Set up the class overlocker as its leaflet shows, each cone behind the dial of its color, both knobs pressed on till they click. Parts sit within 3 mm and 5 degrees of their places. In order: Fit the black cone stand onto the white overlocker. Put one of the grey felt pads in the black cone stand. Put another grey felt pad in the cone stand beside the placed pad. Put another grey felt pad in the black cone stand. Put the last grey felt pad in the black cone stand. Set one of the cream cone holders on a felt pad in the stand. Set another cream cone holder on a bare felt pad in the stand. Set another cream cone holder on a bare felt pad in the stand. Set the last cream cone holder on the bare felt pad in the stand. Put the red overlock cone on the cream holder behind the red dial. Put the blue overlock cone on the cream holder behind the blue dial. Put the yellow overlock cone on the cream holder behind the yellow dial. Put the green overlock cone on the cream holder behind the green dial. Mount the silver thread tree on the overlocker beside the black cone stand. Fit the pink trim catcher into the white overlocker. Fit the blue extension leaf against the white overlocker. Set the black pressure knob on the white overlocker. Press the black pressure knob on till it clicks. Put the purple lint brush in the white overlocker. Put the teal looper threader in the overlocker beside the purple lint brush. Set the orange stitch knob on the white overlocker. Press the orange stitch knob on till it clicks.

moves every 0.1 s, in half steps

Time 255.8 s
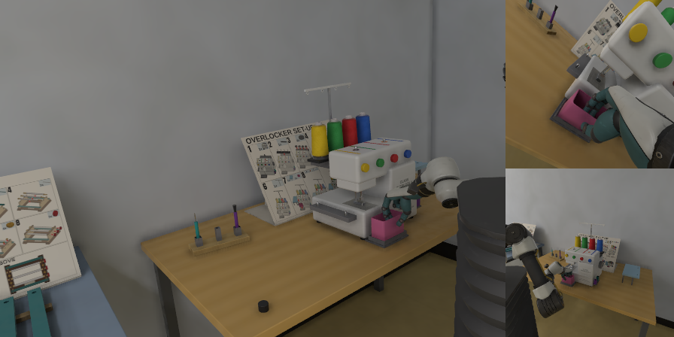C514 R597624524489598517443480580016t515531624i524563625m506562625r490541563l479540556e691583468

Rr500500502l500500502
Rr500500502
hold
Rl500500501
R497498500
R496498502
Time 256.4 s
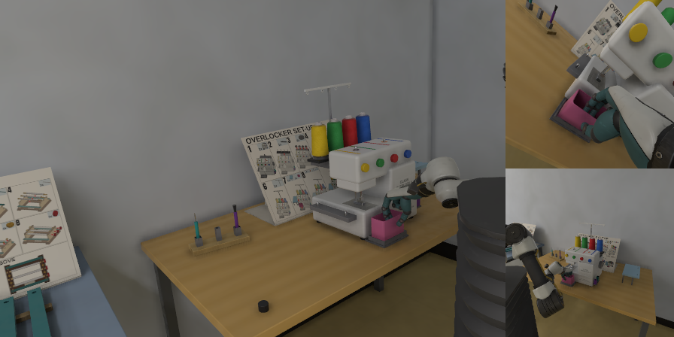C514 R597624524489598517443480580017t515531624i524563625m506562625r490541566l478540559e691583468

R494498503l501499501
R494498503
R494498503
hold
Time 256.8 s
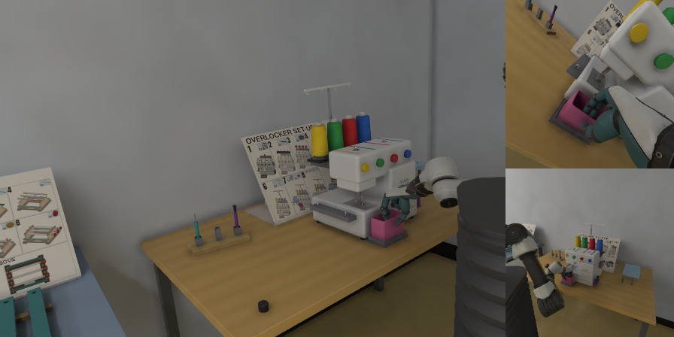C514 R596624525489598517443480580017t515531624i524563625m506562625r490541566l479539560e691583468

hold
Rt500501500i500498500m500498500
Rt500503500i500496500m500495500
R499498499i500496500
Rt500503500i500495500m500495500
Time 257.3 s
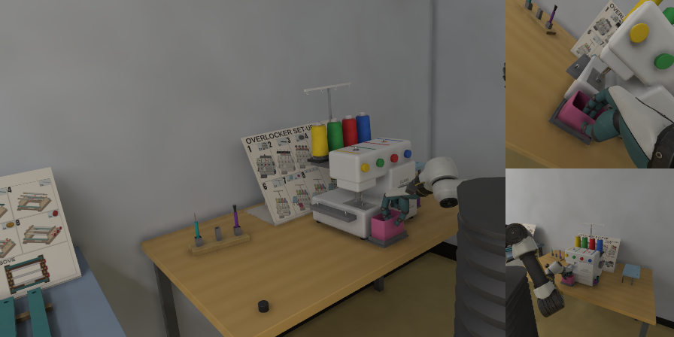C514 R596624525489598517443480580011t515533624i524560625m506558625r490541566l479539560e691583469

Rt500503500i500495500m500495500
Rt500503500i500495500m500495500
Rt500503500i499495500m500495500
Rt500498500i499495500m500496500
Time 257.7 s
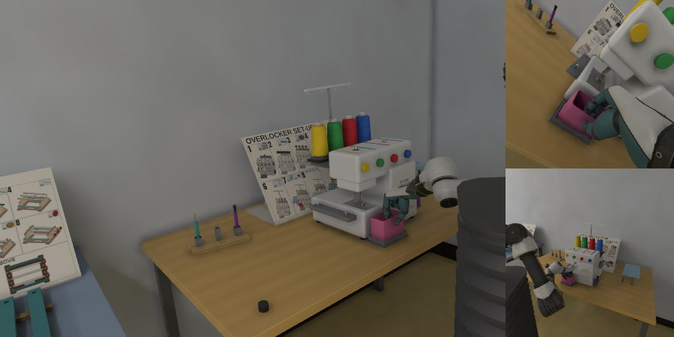C514 R596624525489598517443480580003t515535624i524554625m506553625r490541566l479539560e691583469

Rt500503499i499499499m500499499
Rt501510497i499497498m500497497r500500498l500501498
Rt502518494i498495497m499494496r500500497l501500497
Rt502517494i498493497m499493496
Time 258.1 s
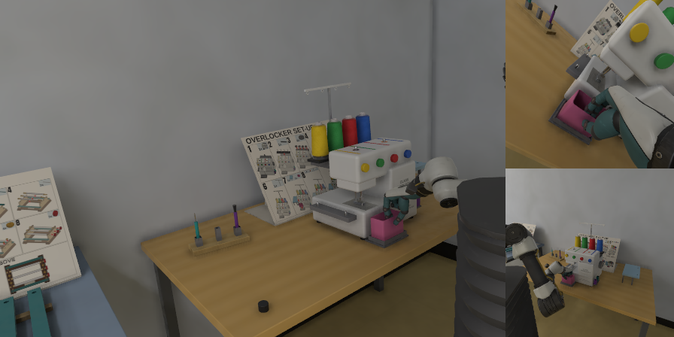C514 R596624525489598516443480580000t515538623i523552625m506552624r490541564l479539558e691583469

Ri498492497m499492496r500500497l501500497
R499496499m500491495r500500497
Rl500500498
R500496497t501516494m499492496r500500497l500500498
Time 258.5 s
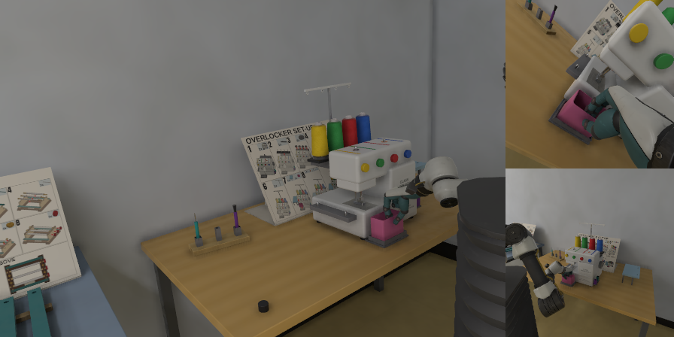C514 R597624525489598516443480580000t515538623i522552625m507551624r490540561l479539555e691583469

R501496493l500500498
hold
R498500496r500501498l500501498
R499500499
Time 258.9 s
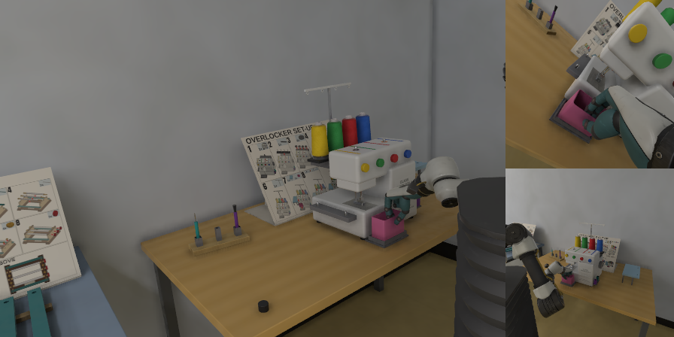C514 R597624525489598516443480580000t515538623i522552625m505551624r490540559l479540553e691583468

Rt502514495
Rt501506498i500497499m500496498
Rt500499500i500501500m500501500r500499501l500499501
Rt500497500i500503500m500503500
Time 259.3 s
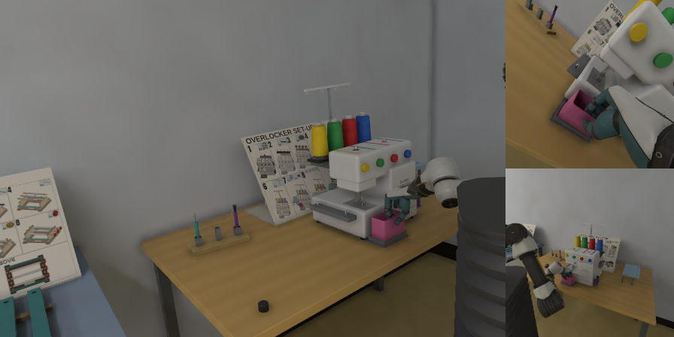C514 R597624525489598516443480580001t515537624i523553625m505552625r491541558l479540552e691583468

Rt500496500i500505500m500505500
Rt500494500i500509500m500509500r500500502l500500502
Rt500496501m501508501r500500504l500500503
Ri501505501r500499504l501499503
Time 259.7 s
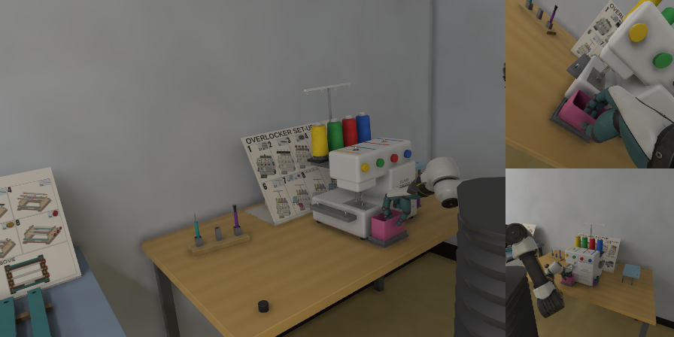C514 R597624525489598517443480580015t515531624i523561625m505561625r491540561l478539555e691583468

Rr500500502l501499503
Rr500500502
Rr500500502l500500502
hold
Rr499500502l500500502
hold
R497492497
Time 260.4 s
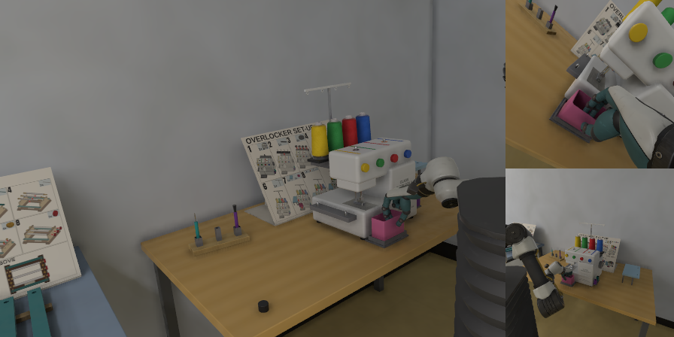C514 R597624525489598517443480580016t515531624i524562626m506562625r490540565l479538559e691583468

R497474497r500501501l500501501
R497460500501498499500t500492500i500508500m501508500
R497456500501496493500t500491500i500510500m501510500
R497464497504490484500
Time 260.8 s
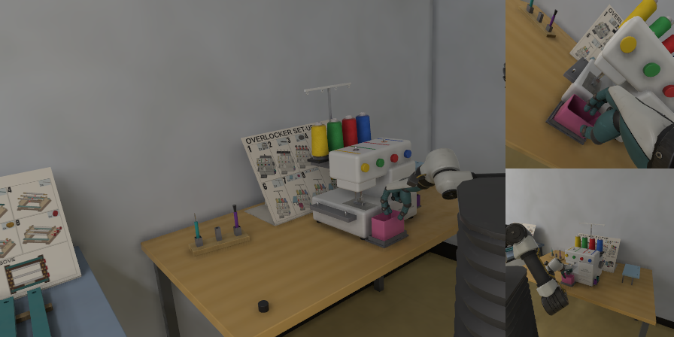C514 R597617525491598517442481579030t515525625i524569626m507569625r490541566l479539560e692581473

R496472496505486474500t500496500m500504500
R497480494506482467500
R500484494506480464500
R503484494506478464500
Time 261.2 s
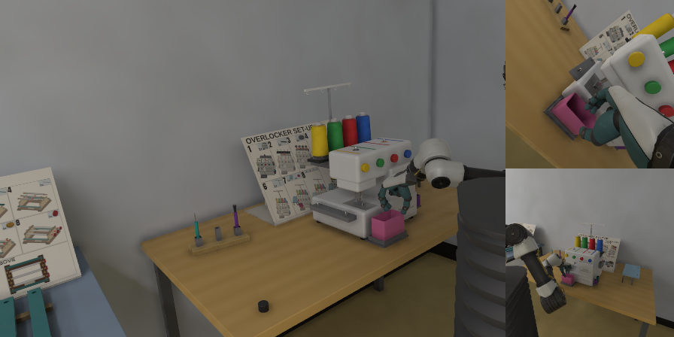C514 R598614524510597521429492570034t515522625i524572626m506572625r490541566l479539560e686585472

R506484494508480466500
R508486494508480466500
R510488496506480464500
R511486497506480464500
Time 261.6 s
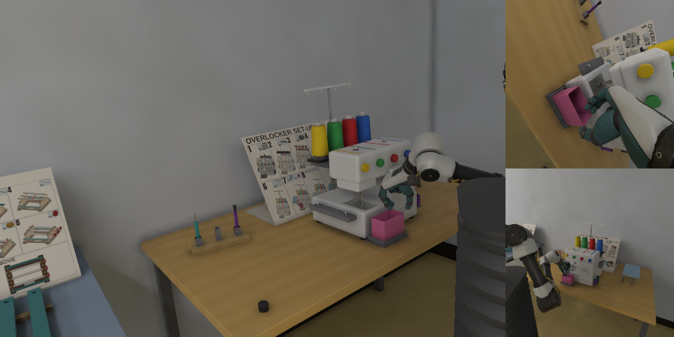C514 R601611524529592528420507560035t515522625i524572626m506572625r490541566l479539560e677591469

R514488497508480463500
R517490497509480464500
R518492498509480464500
R520492500508480466500
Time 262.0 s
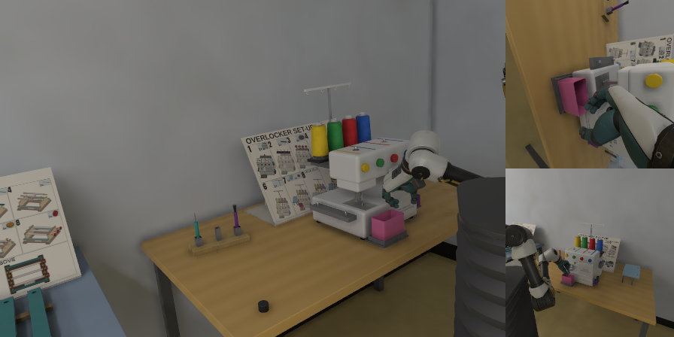C514 R605609524545581538416523550035t515522625i524572626m506572625r490541566l479539560e669595465

R521492501506480464500
R523494502506480464500
R523496502509480464500
R526498502509480464500
